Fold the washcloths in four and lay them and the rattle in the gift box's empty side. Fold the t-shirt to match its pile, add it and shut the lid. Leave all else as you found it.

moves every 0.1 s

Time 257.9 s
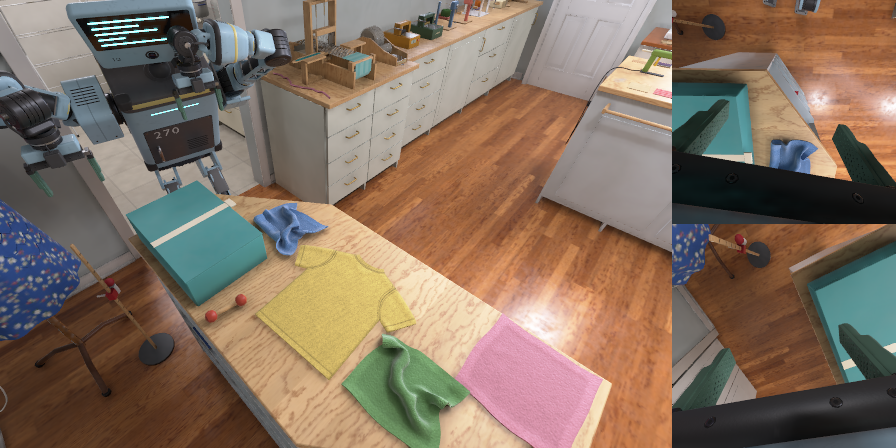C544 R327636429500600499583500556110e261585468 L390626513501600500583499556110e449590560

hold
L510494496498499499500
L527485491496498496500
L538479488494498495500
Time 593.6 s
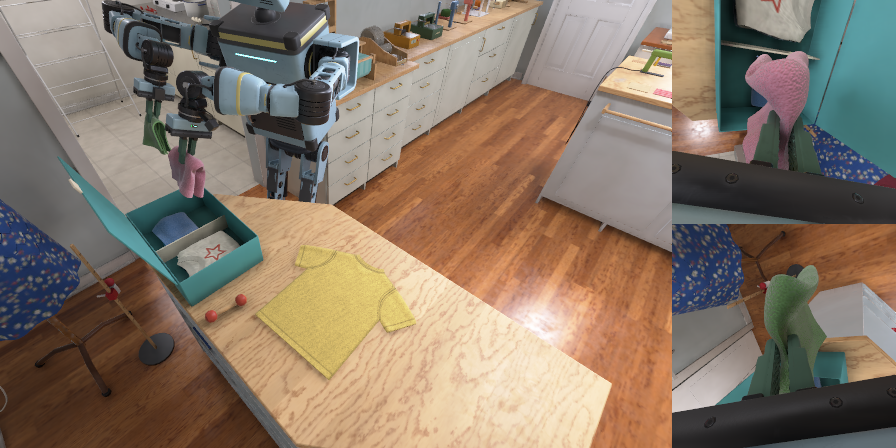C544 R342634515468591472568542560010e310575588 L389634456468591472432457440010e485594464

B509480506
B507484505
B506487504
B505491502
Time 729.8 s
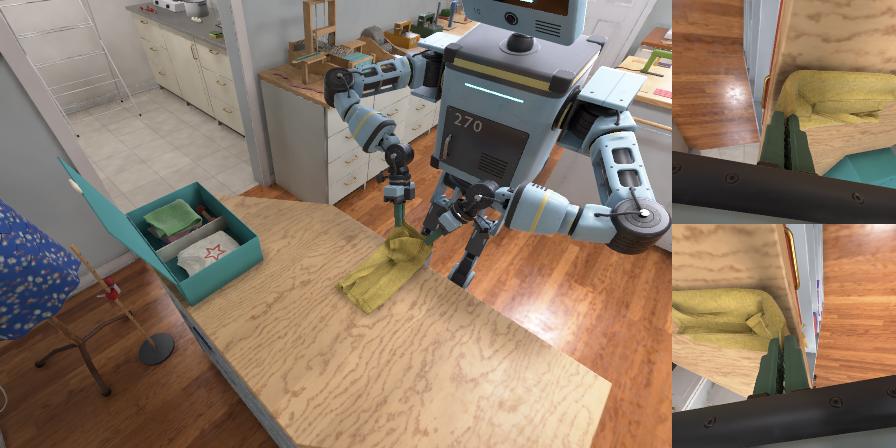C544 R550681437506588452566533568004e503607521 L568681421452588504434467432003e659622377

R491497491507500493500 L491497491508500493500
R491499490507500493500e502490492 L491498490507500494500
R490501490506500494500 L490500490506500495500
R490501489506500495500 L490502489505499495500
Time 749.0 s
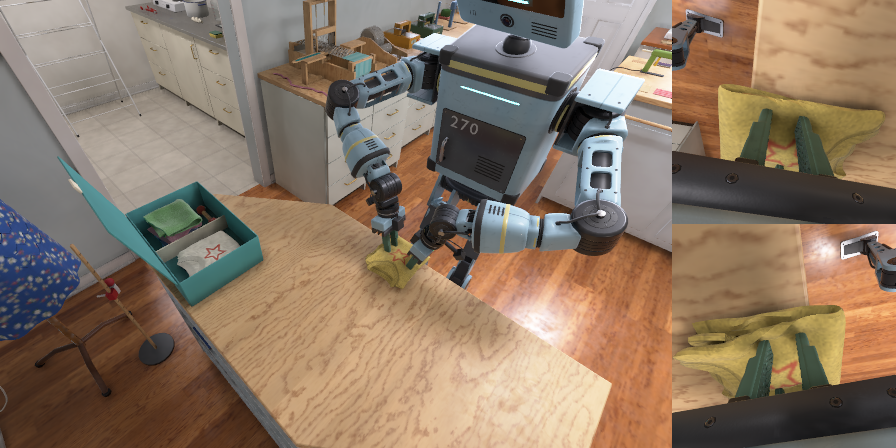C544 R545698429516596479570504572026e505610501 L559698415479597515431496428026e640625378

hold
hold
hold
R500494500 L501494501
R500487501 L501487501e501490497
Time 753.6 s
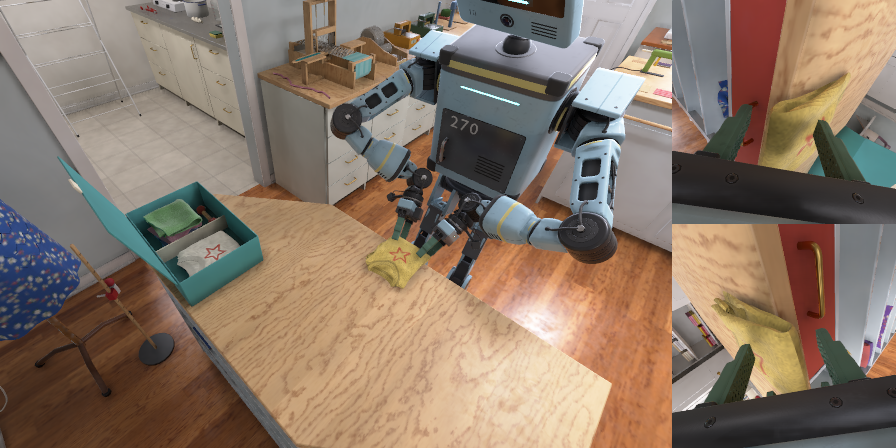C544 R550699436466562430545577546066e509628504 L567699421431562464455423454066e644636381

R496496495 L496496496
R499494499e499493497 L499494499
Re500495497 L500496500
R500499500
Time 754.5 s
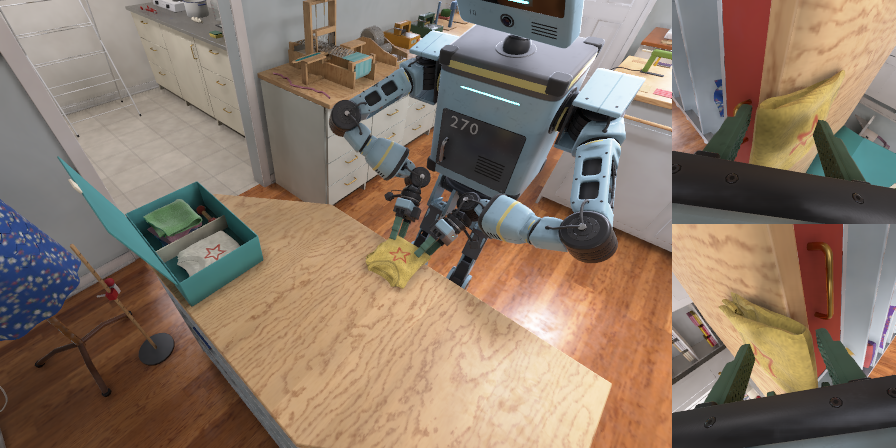C544 R548698436466562430545577546066e508626504 L565698421431562464455423454066e644635381

R499500500
L500500500
hold
R500500500500500500494 L500500500500500500494
hold
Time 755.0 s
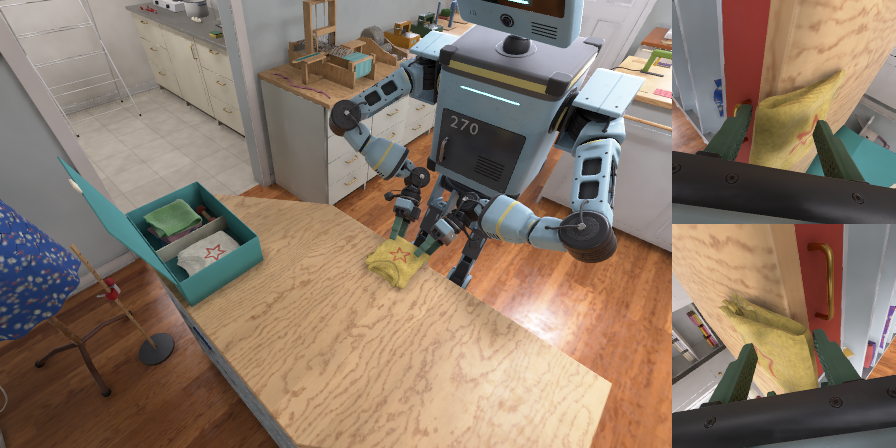C544 R548697436466562430545577546060e508625504 L565698421431562464455423454060e644635381

R500500500500500500494 L500500500500500500494
L500500500500500500494
R500500500500500500494
L500500500500500500494
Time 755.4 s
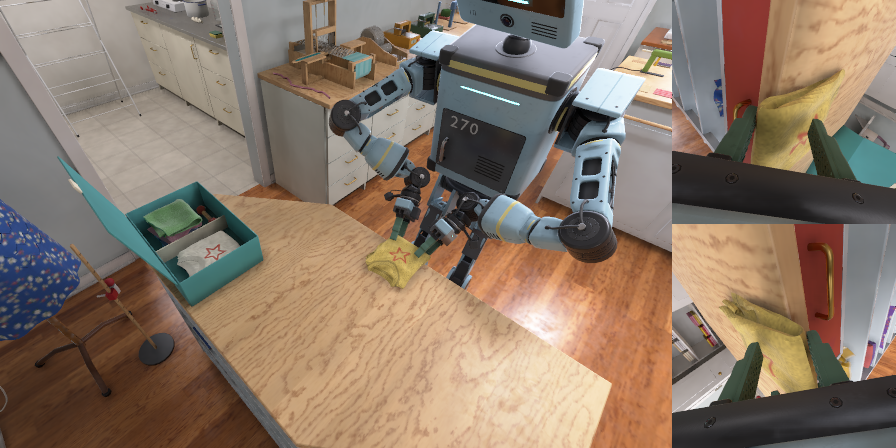C544 R548697436466562430545577546048e508625504 L565698421431562464455423454048e644635381

R500500500500500500494
L500500500500500500494
R500500500500500500494
L500500500500500500494
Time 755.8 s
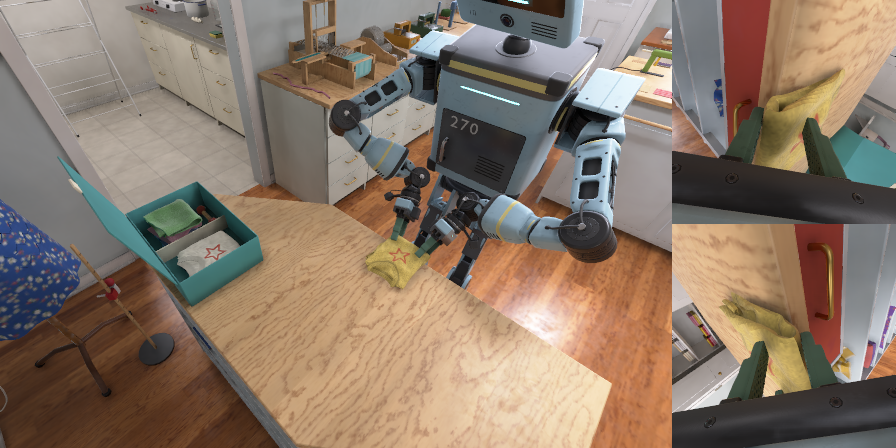C544 R548697436466562430545577546036e508625504 L565698421431562464455423454036e644635381

R500500500500500500494
L500500500500500500494
R500500500500500500494
L500500500500500500494
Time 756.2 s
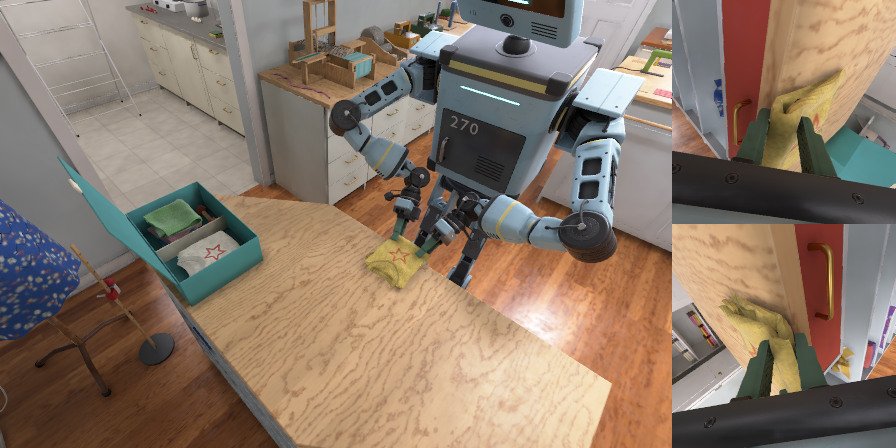C544 R548697436466562430545577546024e508625504 L565698421431562464455423454024e644635381

R500500500500500500494
L500500500500500500494
R500500500500500500494
L500500500500500500494
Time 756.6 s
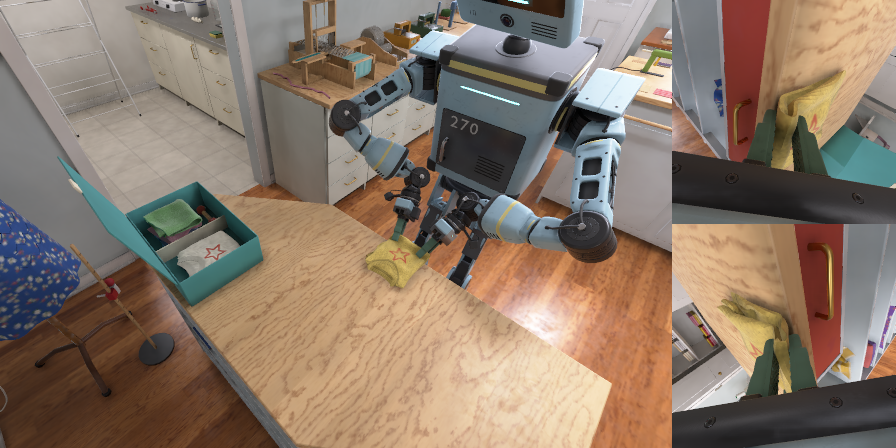C544 R548697436466562430545577546012e508625504 L565698421431562464455423454013e644635381

R500500500500500500496
L500500500500500500496
R500500500500500500497
L500500500500500500497
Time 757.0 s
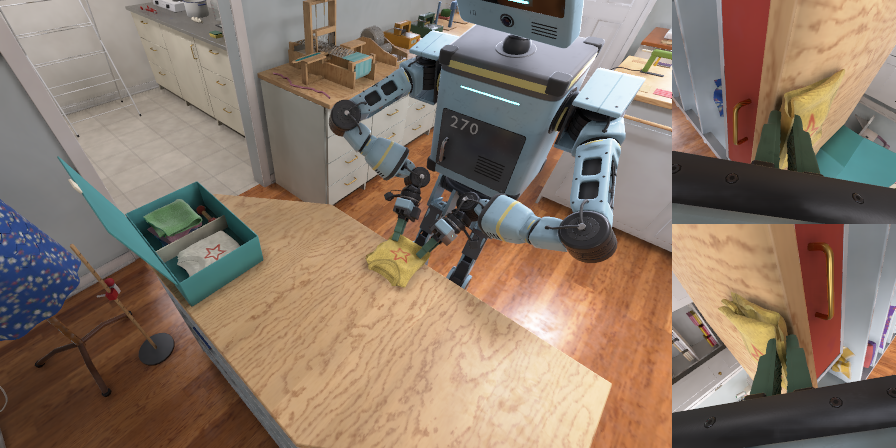C544 R548697436466562430545577546007e507625504 L565698421431562464455423454007e644635381

hold
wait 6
R498495498501500499500 L498495498501500499500
R496490497502500499500 L496489496502500498500
R494484495503500498500 L494483494503500497500
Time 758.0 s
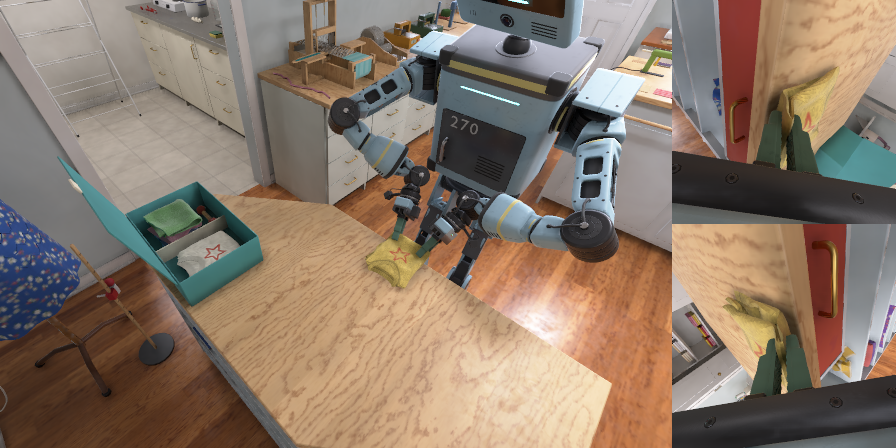C544 R548695435466564430545576547007e507623504 L564695420432564464454425453007e644633380

R493480493504500497500 L493480493504500497500
R493478492504500496500 L492477491504500497500e498477492
R492479491504501496500 L491478490504500496500e498475492
R491480490503501497500 L490479490504501496500e499477494
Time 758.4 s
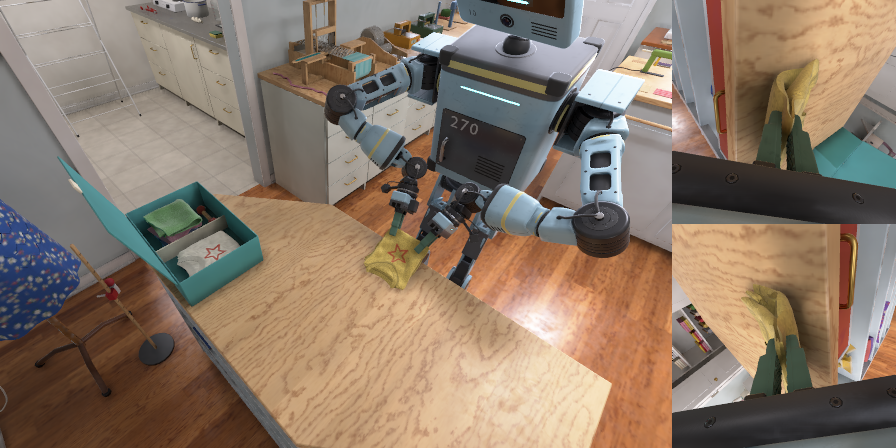C544 R544686432470569434550570551007e504614505 L560686416435569468450430449007e643624377

R491480490503501497500 L490478489504501497500
R491481490504501496500 L490480489503501497500
R489480489504501497500e498476501 L489479488503501497500
R489480490503501497500e499476500 L490479488504501496500
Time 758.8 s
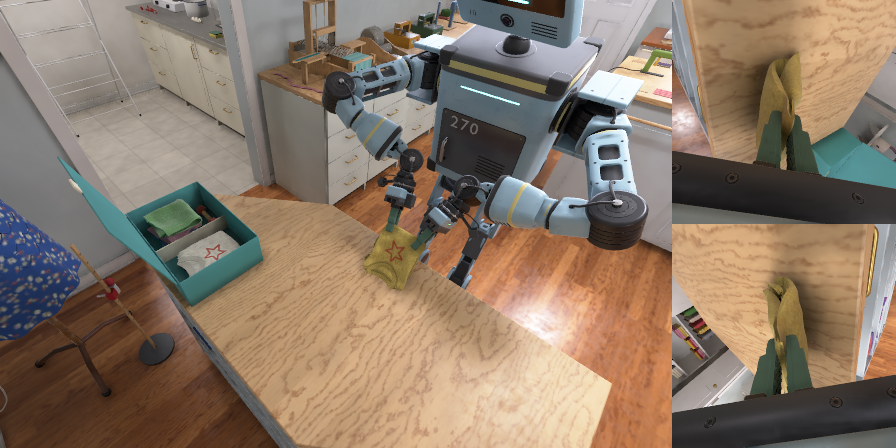C544 R540677427472574439554565554007e502604506 L556677412438574473446435447007e643614375

R491480490503501497500 L490479488504501496500
R491480489503502497500 L491480489503502497500
R492479489503503497500 L491478488503502497500
R493479489503503497500 L492479487503503497500
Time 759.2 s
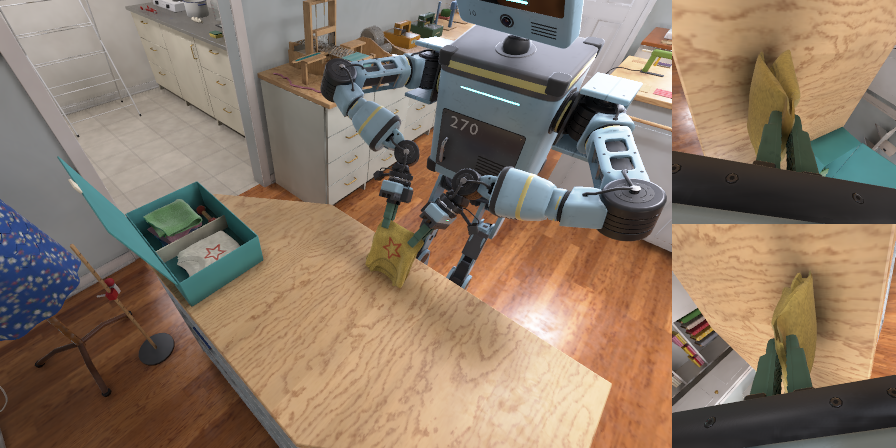C544 R536668423474578443558560555007e502595506 L552667407442578478441441445007e644606373

R494478488503504497500 L492479486503504497500
R495479489503505497500 L493479487503504497500e504480499
R495479489503505497500 L492479487502504498500e503480500
R494479489503504497500 L492479487502504498500
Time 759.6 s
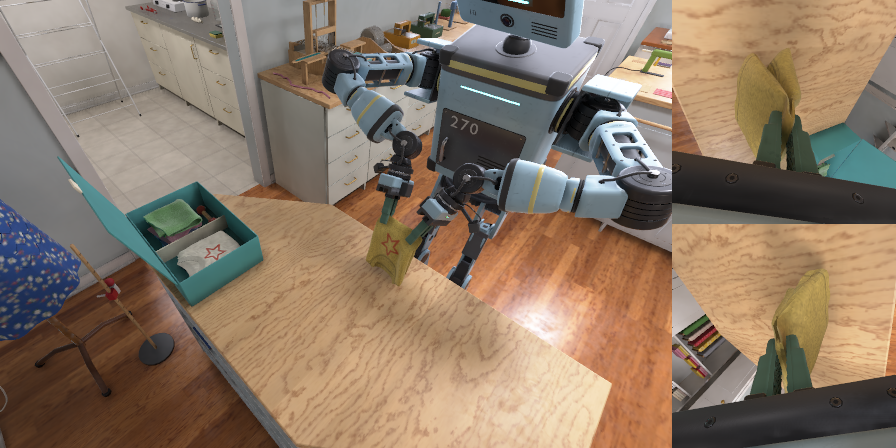C544 R534658417474581447565555553007e504588504 L548658401444581485435445447007e646597373

R494479489502504497500 L493480487503504497500
R495479488502505497500 L494479486503505497500
R497480487502505498500 L495480485502505498500
R501481485502505498500e510488488 L498481482501505498500
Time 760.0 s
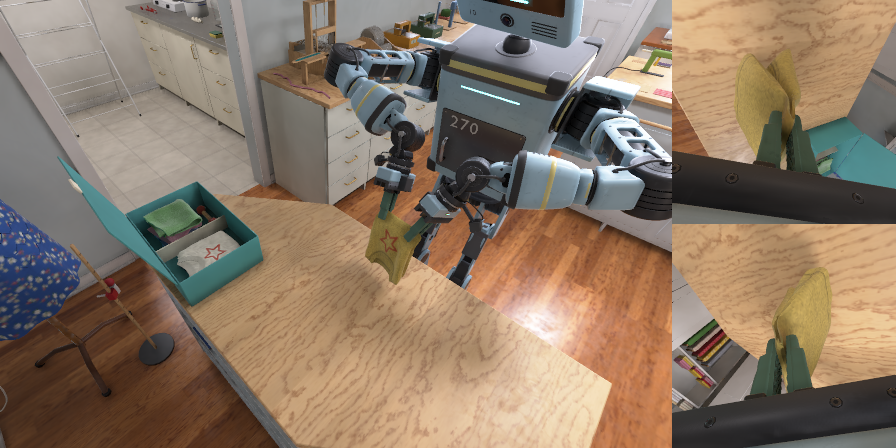C544 R532649412475584452570550550007e506584502 L545649395446584492430450450007e647592373

R503482483501505498500e511488486 L501482480501505498500
R504483482501505499500 L502482480501505499500
R504483482501505499500 L502484481501505499500
R504481482500505499500 L501482480501505499500
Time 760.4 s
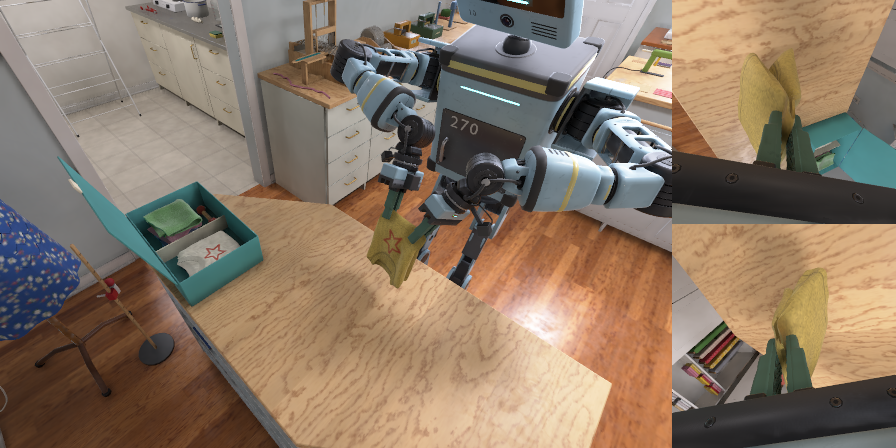C544 R533641404473585455575548546007e511579495 L545641386447585497425452454007e650590372

R504483483501505499500 L501483480501505498500
R504483483501505498500 L501483481500505498500
R504483483501505498500 L502483481500504498500
R504483482501505499500 L502482481501504499500
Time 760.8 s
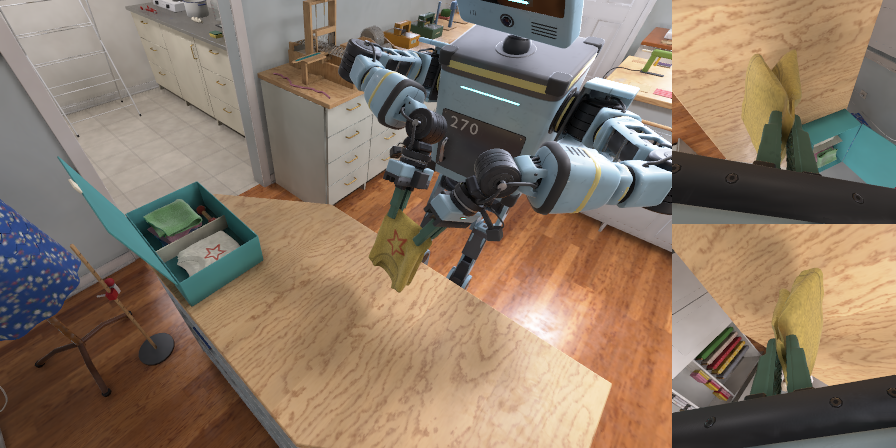C544 R535633397472587458580545541007e517577488 L545633378450586501421454460007e651588372

R504483483500505499500 L501483481501505499500
R504486486500504499500 L501487484500504499500e497494502
R502491491501503499500 L501491490500503499500
R501495496500502500500 L501495495
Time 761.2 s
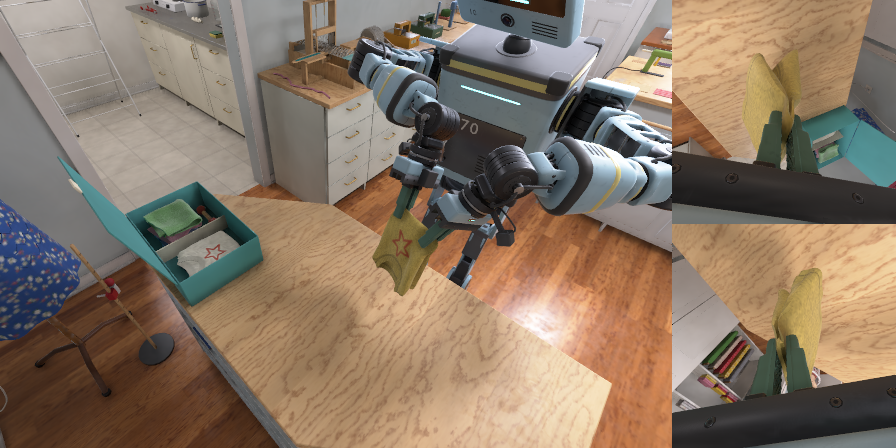C544 R536627390471587461582544536007e523575483 L546627371451587505418456464007e650586373

R500500499 L500500498
hold
hold
hold
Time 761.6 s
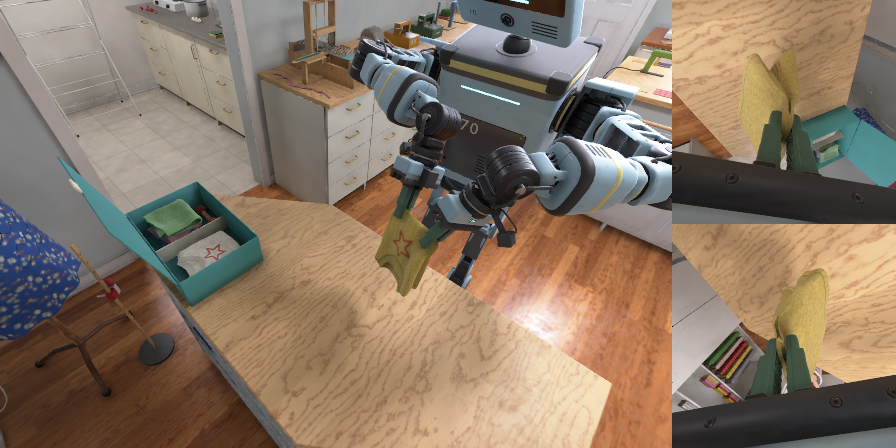C544 R537627390470587461582544536007e523576483 L546627370451587505418456464007e650587373

hold
hold
hold
hold
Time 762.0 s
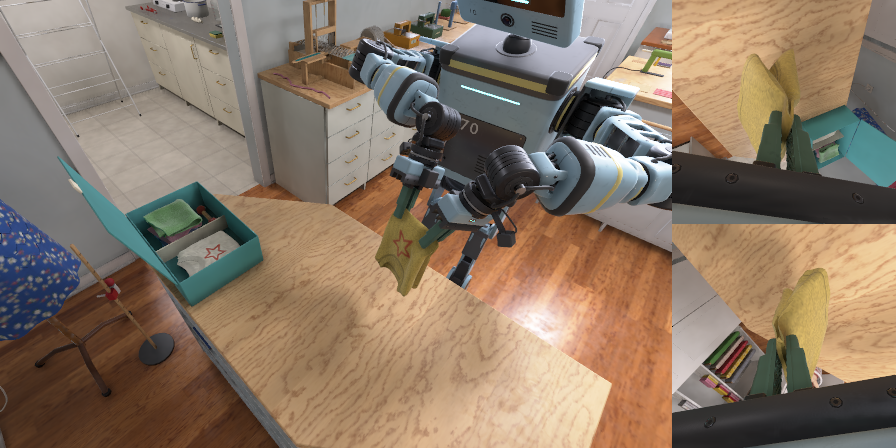C544 R537627390470587461582544536007e523576483 L546627370451587505418456464007e650587373

hold
hold
hold
hold
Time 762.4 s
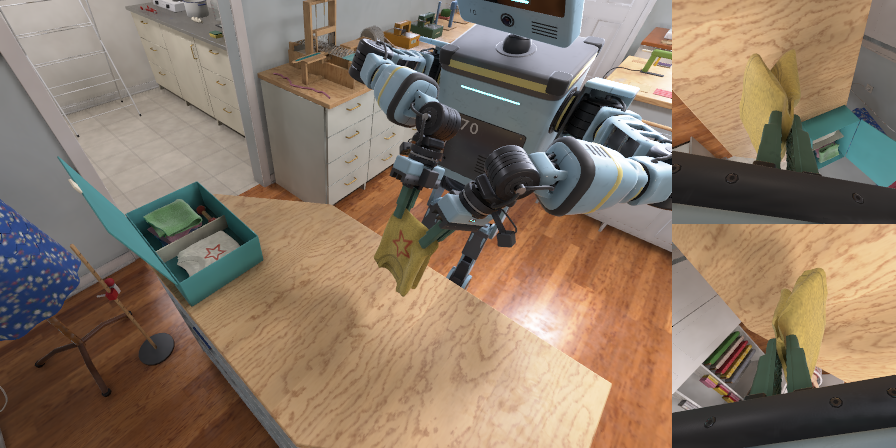C544 R537627390470587461582544536007e523576483 L546627370451587505418456464007e650587373

hold
hold
hold
hold
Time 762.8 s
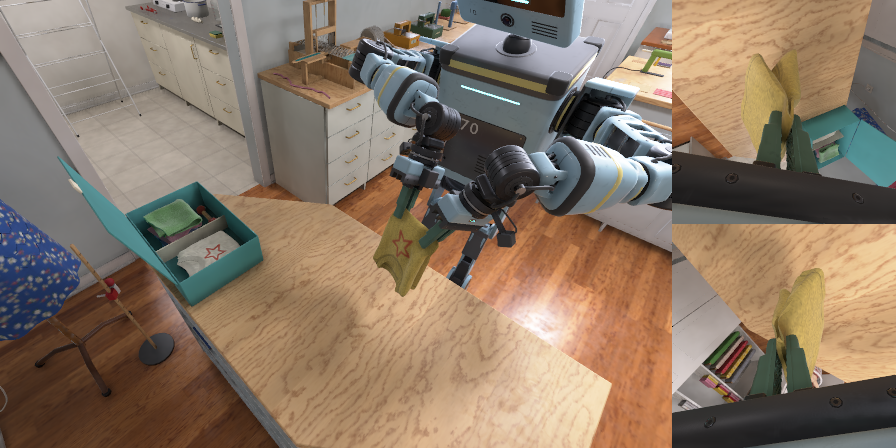C544 R536627390470587461582544536007e523576483 L546627370451587505418456464007e650587373

hold
hold
hold
hold
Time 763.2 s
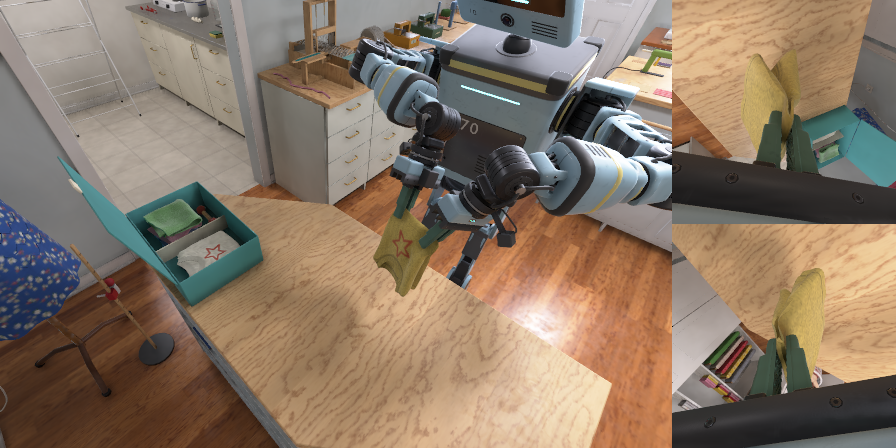C544 R536627390470587461582544536007e523576483 L546627370451587505418456464007e650587373

hold
hold
B500498500
B501495501
